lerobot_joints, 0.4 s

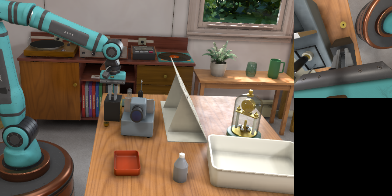R joints -15 -12 122 0 70 -91, 497 114 113, 0 0 -100, -96 -27 0, 12. Camera 1094 -1246 725, -28 88 -38, 95 32 5
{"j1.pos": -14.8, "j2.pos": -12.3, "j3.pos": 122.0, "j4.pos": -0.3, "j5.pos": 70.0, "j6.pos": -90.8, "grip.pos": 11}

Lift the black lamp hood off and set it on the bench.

{"j1.pos": -14.8, "j2.pos": -12.2, "j3.pos": 122.2, "j4.pos": -0.3, "j5.pos": 69.9, "j6.pos": -90.8, "grip.pos": 24}
